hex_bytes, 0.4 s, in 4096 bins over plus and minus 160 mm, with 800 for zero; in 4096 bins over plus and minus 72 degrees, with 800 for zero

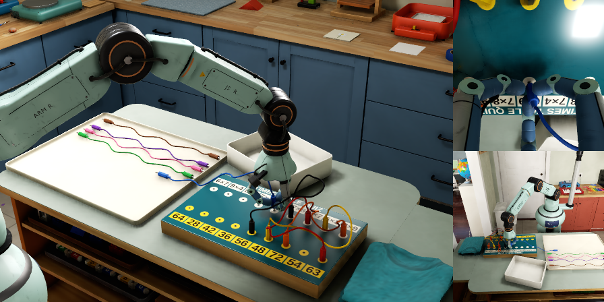R 97 811 1180, 1 100 1, -43 0 90, 12, tips 0 -13 133, 12 7 132, -12 7 133. Base. Camera 1669, -1 49 87, 100 2 0

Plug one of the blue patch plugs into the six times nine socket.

7FE81D805800800800FFF800800800800800800800800800800800800
